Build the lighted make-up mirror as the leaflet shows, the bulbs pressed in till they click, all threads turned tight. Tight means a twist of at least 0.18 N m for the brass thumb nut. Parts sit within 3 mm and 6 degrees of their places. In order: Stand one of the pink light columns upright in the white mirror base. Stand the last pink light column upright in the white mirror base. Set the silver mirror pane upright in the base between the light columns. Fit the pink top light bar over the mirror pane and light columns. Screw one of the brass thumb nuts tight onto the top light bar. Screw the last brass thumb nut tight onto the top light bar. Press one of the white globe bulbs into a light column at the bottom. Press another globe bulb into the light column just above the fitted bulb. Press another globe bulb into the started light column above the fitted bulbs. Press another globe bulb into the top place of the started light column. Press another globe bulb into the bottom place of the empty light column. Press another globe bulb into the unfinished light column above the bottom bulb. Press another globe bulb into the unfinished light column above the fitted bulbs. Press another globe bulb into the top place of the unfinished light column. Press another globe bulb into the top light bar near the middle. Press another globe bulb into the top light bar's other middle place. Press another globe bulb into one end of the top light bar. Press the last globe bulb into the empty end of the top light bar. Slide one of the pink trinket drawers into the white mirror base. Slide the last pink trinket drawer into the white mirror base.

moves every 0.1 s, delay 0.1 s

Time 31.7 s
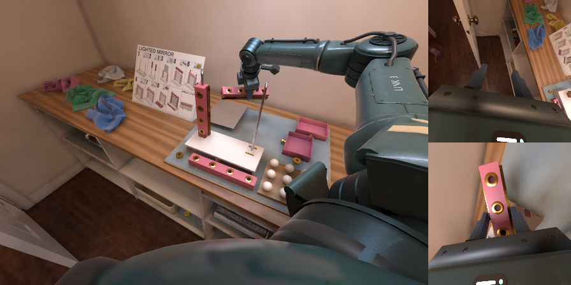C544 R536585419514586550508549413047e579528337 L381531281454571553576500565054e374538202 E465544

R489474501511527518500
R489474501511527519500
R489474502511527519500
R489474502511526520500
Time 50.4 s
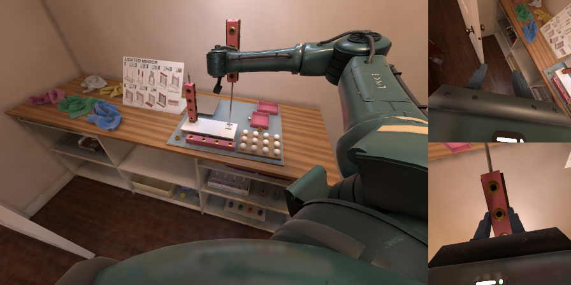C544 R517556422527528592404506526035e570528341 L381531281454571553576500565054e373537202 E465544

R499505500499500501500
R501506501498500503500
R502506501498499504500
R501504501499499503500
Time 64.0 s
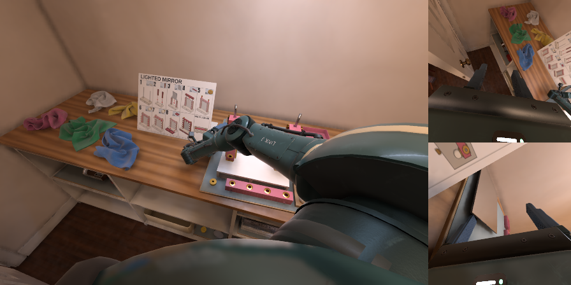C544 R513632404567512573508401509110e521572334 L381531281454571553576500565054e374537202 E465544

R508500508500500500460
R504500505498500500460
R501500502497500500460
R500499501496500500460
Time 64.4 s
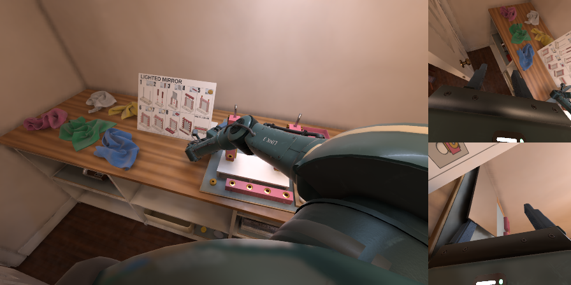C544 R517632407567513573508401510097e522572334 L381531281454571553576500565054e374537201 E465544

R500499501496500500460
R500499501496500500460
R499499501496500500460
R499499501496500500460
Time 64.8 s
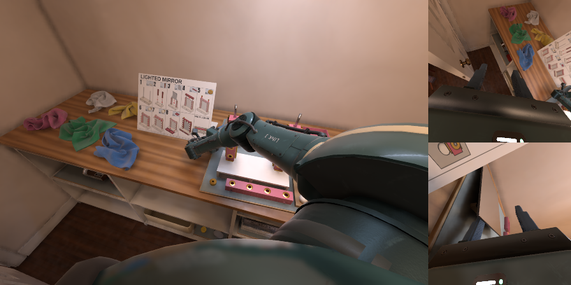C544 R517632407567517572508402516061e523570336 L381531281454571553576500565054e374537202 E465544

R500500500496499500460
R500500500495499500460
R499499501495500500466
R499499501496500500500
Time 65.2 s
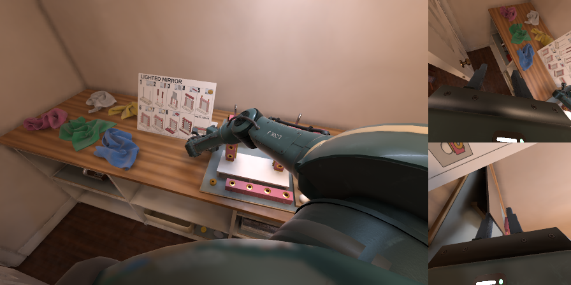C544 R516632407567522571507403523025e525568337 L381531281454571553576500565054e374537202 E465544

R499500500496500500500
R500500500496500499500
R500498501497500499500
hold
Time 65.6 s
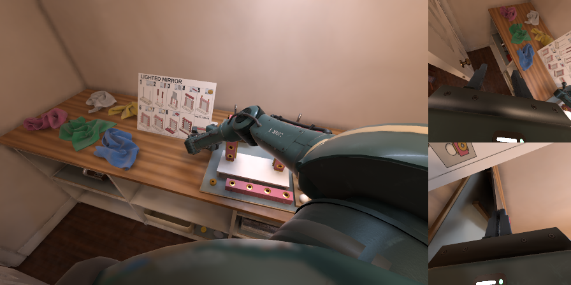C544 R516632408567527570507405529004e525567338 L381531281454571553576500565054e374537201 E465544

R500497500
R500488499500500500500
R500474499
R499458499503501504500
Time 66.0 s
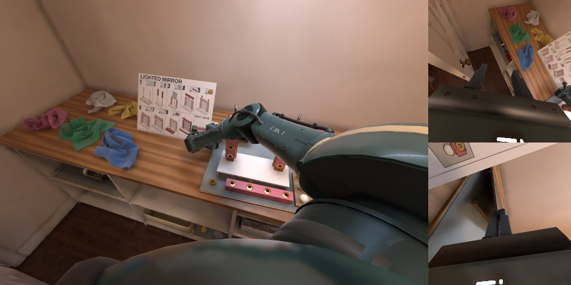C544 R516630408566529569508406532004e527565339 L381531281454571553576500565054e374537201 E465544

R496448496505503510500
R491447493507505520500
R487450490509507529500
R485452489510509532500e527469504
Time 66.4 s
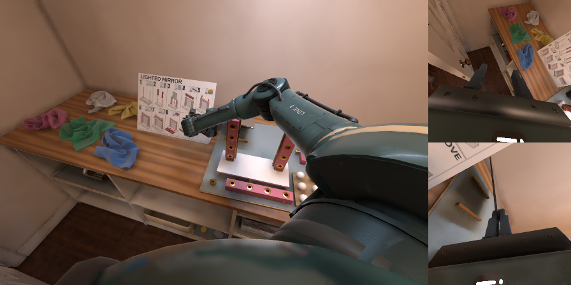C544 R514611406563538568526407527004e538550345 L381531281454571553576500565054e374537201 E465544

R484453489509511532500
R484455489508513533500
R484457490507514533500
R484458490506516531500
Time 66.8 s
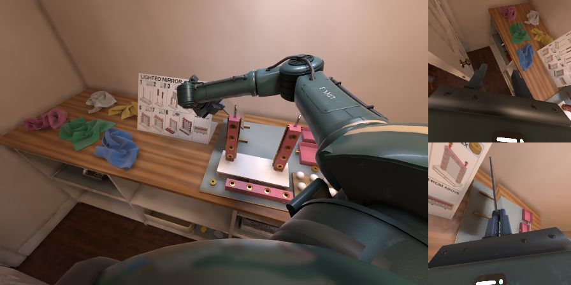C544 R507591401549560564572431510004e550539346 L381531281454571553576500565054e374537201 E465544

R484459490504517531500
R485460490502518530500
R486460490501519530500
R487463489500520529500
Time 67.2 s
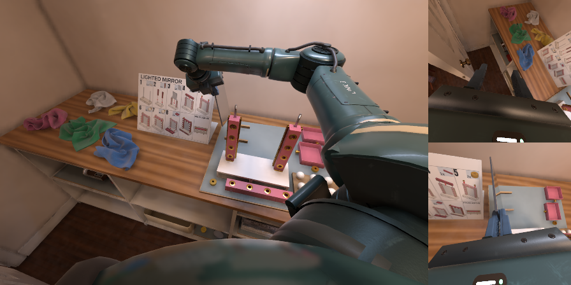C544 R501573396531577556595472485004e556534345 L381531281454571553576500565054e374537201 E465544

R488462488498521527500
R488455484497519523500e501485498
R489449480498514518500e500477497
R494448476500509511500e502468494
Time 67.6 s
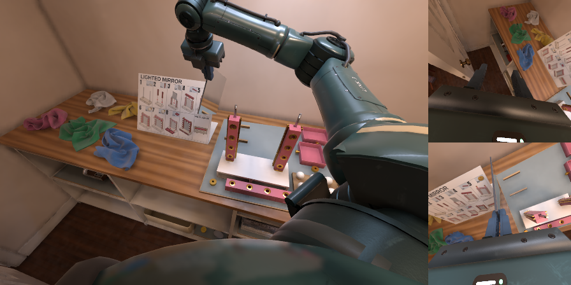C544 R496559392514588546591507459004e557529344 L381531281454571553576500565054e374537201 E465544

R498453475500504505500e503465492
R501465480e503470492
R501478487501500500500e503478493
R501489494e502489496
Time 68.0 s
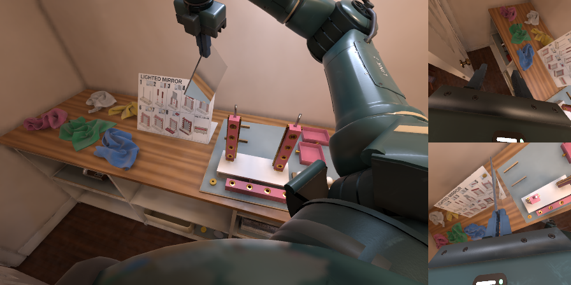C544 R494537381506590542584519449004e558516342 L381531281454571553576500565054e374537202 E465544

Re501496498
hold
R500499500
B500500499
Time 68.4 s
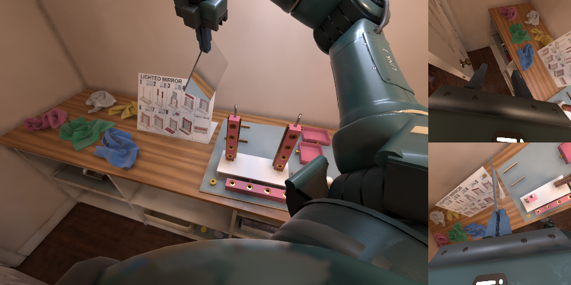C544 R494534379506590543584519449004e558513340 L381531281454571553576500565054e374537201 E465544

B501500492
B501500480
B500500465
B500500452
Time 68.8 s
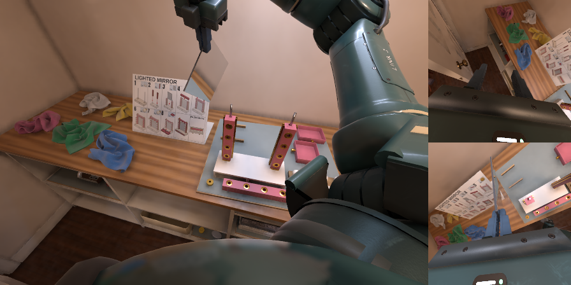C544 R494534379506590543584519449004e557513341 L381531281454571553576500565054e374537200 E465544

B501500442
B501500434
B501500429
B501501428
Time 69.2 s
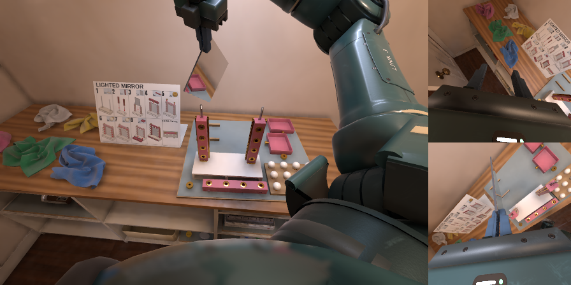C544 R494534379506590543584519449004e555513342 L381531281454572553576500565054e375537198 E465544

B501501430
B500500435
B500500443
B501500454
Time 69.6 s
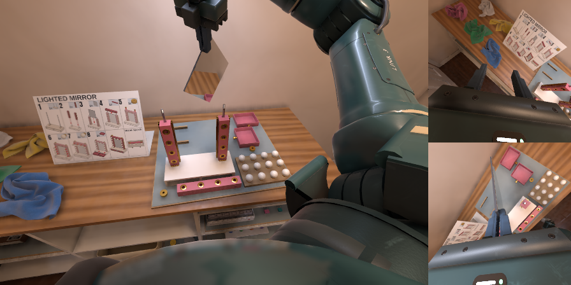C544 R494534379506590543584519449004e556513341 L381531281454572553576500565054e374537199 E465544

B501500466
B500500480
hold
R500498499502500500500
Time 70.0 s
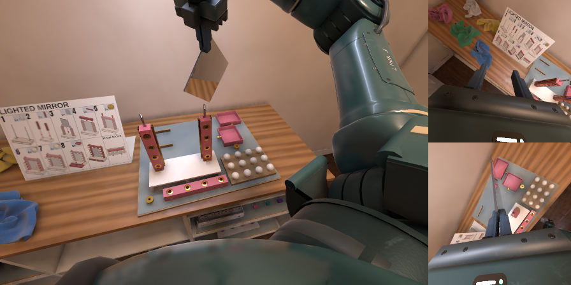C544 R494534379506590543584519449004e558513340 L381531281454572553576500565054e374537201 E465544

hold
hold
hold
hold
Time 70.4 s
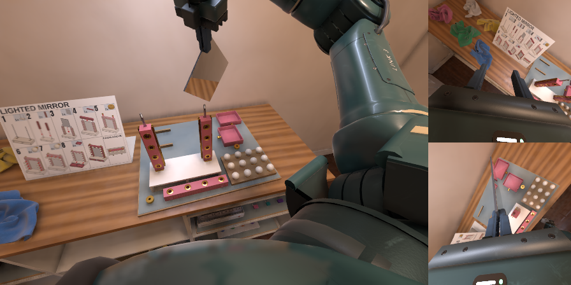C544 R494534379506590544584519449004e559513340 L381531281454571553576500565054e374537201 E465544

hold
R497498496499504504500e501496498
R494496492497509509500e503493497
R491494488495514514500e503495498
R489493486492518518500e503499499
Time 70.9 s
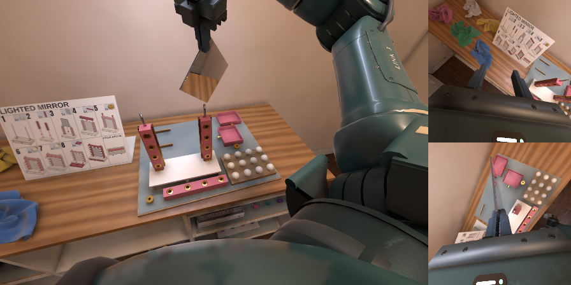C544 R493533378503591541579523443004e559511340 L381531281454571553576500565054e374537202 E465544

R487492485490521520500
R486492484489522519500
R486492483488522518500
R486491482486522517500
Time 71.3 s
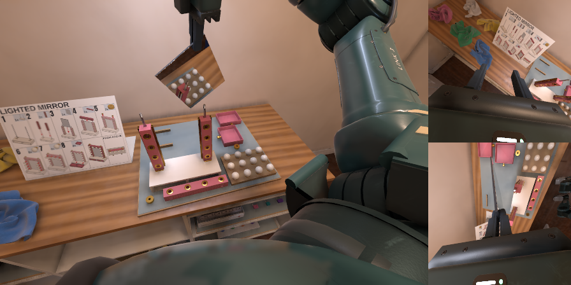C544 R487531371486595528549531419004e560512340 L381531281454571553576500565054e374537202 E465544

R486491482484523517500
R486492483484522516500
R488494484484521514500e504502500
R489499485484519511500e507503499
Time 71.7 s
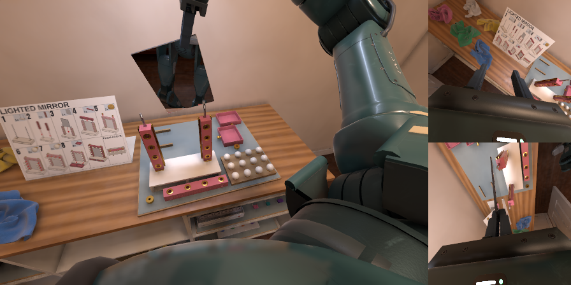C544 R481528364469594513512517402004e561514340 L381531281454571553576500565054e374537202 E465544

R492508487486512508500
R495515492491505505500
R498513496
R500507498
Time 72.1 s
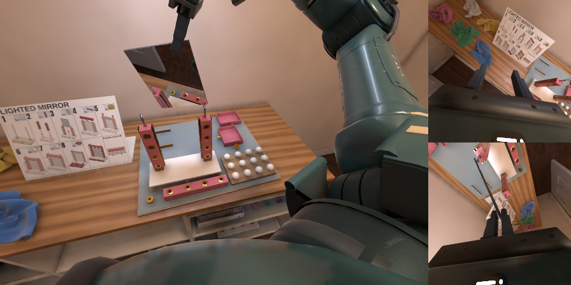C544 R478529360460591508492505400009e563515340 L381531281454571553576500565054e374537202 E465544

hold
hold
hold
hold
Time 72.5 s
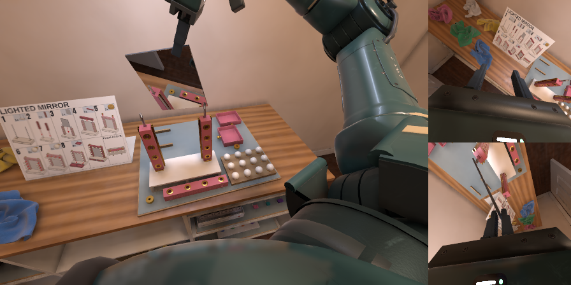C544 R478531360460591507492504400009e564516340 L381531281454571553576500565054e374537202 E465544

R500501498500500500500
R500501499503499500500
R500500499505499499500
R500500499506499499500
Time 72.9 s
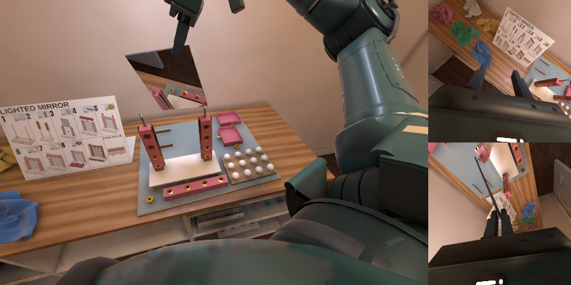C544 R478531360460591512493510401008e564516340 L381531281454571553576500565054e374537202 E465544

R500500499507498499500
R501499500507498499500
R501499500507499499500
R500499499506499499500
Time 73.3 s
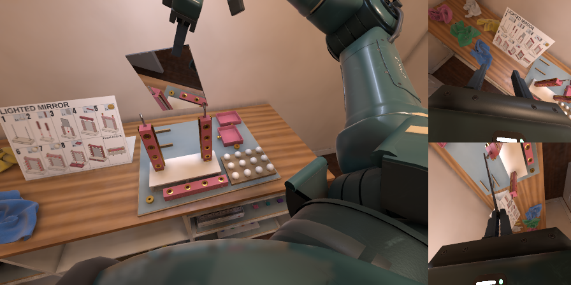C544 R477531361461589523496523403005e565516340 L381531281454571553576500565054e374537201 E465544

R500495499505499499500
R501489499504499499500
R501482500503500500500
R500479500501500501500
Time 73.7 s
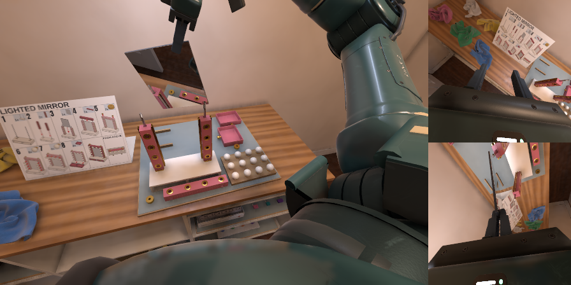C544 R477529361462588528497529404004e565514339 L381531281454571553576500565054e374537202 E465544

R500483499497500502500
R500490499492501503500
R500494499490502503500
R500496498489502504500e499499500
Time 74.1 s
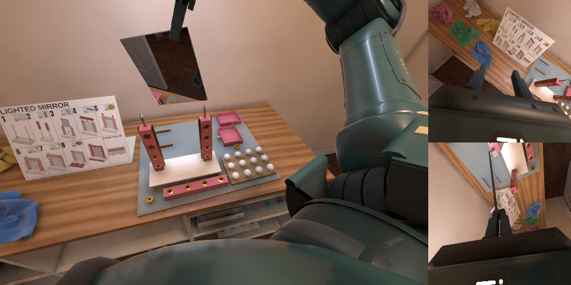C544 R477522361460589521496521402004e563512339 L381531281454571553576500565054e374537202 E465544

R500497498489502504500
R500499498489502503500
R500508498492501503500
R500517499495501502500
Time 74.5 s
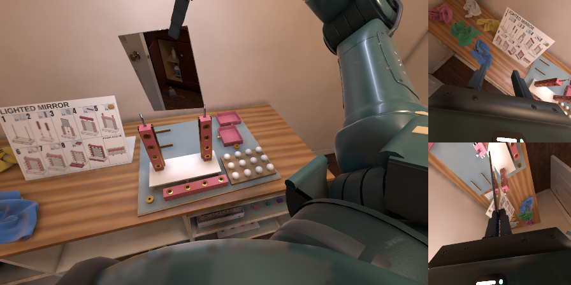C544 R477522360457590507492504400004e562513340 L381531281454571553576500565054e374537202 E465544

R501519500
R500517500
R500510500499500501500
hold
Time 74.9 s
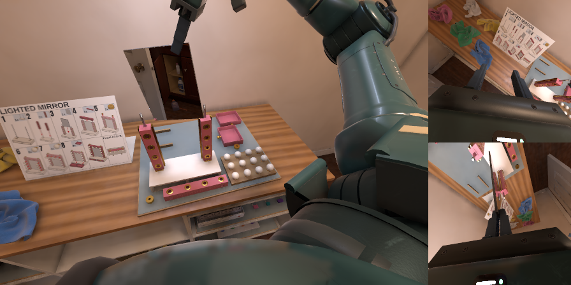C544 R477530360456590505491501400004e565517340 L381531281454571553576500565054e374537202 E465544

hold
hold
hold
R499505499
R498510499500500502500
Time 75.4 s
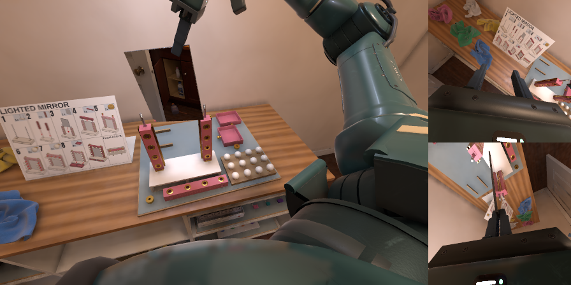C544 R477531360456590504492500400004e565518340 L381531281454571553576500565054e374537202 E465544

R498510500
R498505499
R496502498
R494500497
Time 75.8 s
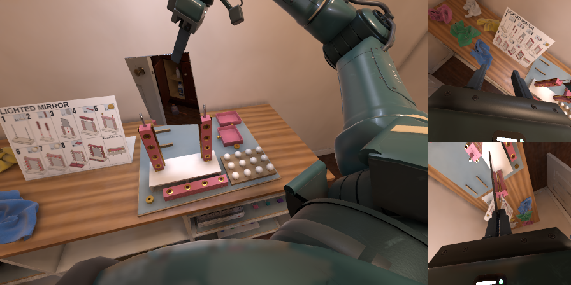C544 R476535359455589504491500400004e566520341 L381531281454571553576500565054e374537202 E465544

R495499497e497496500
R497498497e500496499
R498498496501497501500
R498499497502494501500
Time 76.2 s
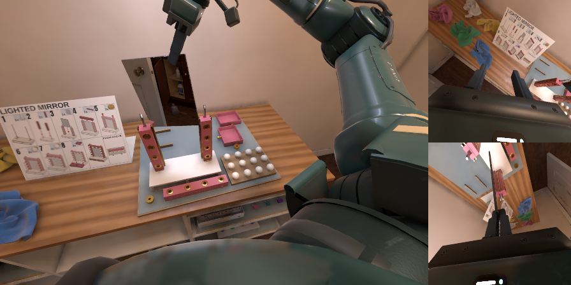C544 R475535358455589504491500400004e565519341 L381531281454571553576500565054e374537202 E465544

R498499499504489502500
R499500500505485503500
R501501502506484504500
R503502504506485505500
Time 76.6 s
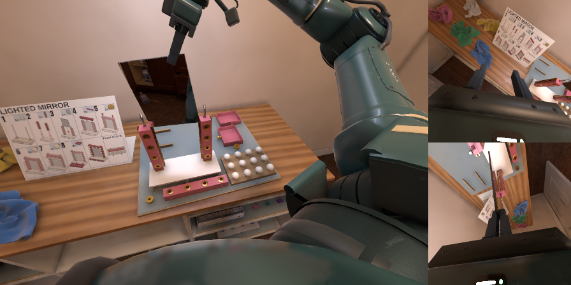C544 R474535358455589503506506400004e565520341 L381531281454571553576500565054e374537202 E465544

R506504503507486507500
R508505501507488508500
R509505501504493508500
R508505501500497507500
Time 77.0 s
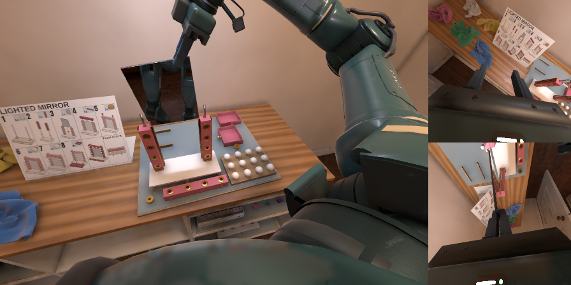C544 R477537359448586502526518405004e570524340 L381531281454571553576500565054e374537202 E465544

hold
R501503501
hold
hold
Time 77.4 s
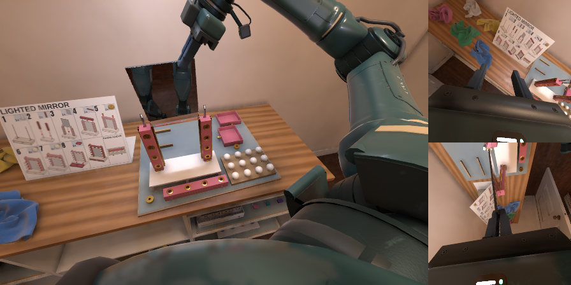C544 R479538360444583501528520406004e574526339 L381531281454571553576500565054e374537202 E465544

R501502497501501502500
R501501492503502502500
R502501489503502502500
R502501489503502502500
